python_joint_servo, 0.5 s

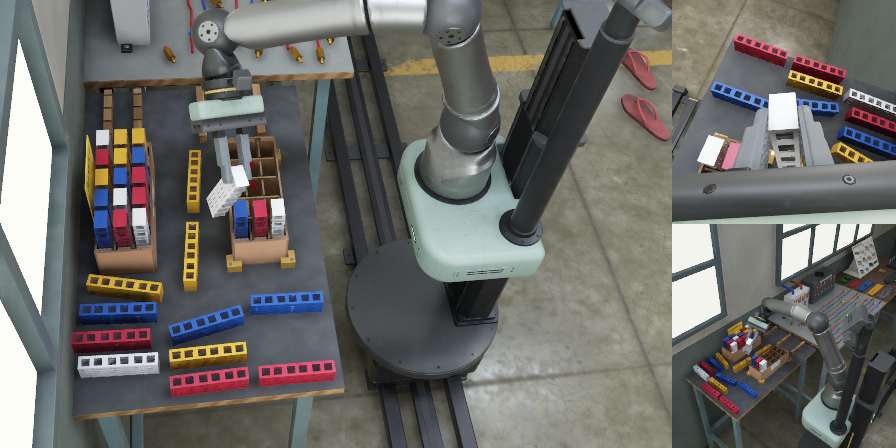R joints -40 20 -47 95 61 89 47, 508 191 1079, -8 74 -67, 92 31 24, 22. Torso joints 409. Base. Camera 562 994 2093, -16 -56 -81, -98 15 9
arm.servo_j([-0.693, 0.351, -0.816, 1.658, 1.066, 1.559, 0.820])
arm.gripper.move(0.022)
torso.move(0.409)
base.move(0.000, 0.000, 0.000)

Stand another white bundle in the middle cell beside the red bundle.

arm.servo_j([-0.610, 0.282, -0.880, 1.855, 1.194, 1.661, 0.906])
arm.gripper.move(0.017)
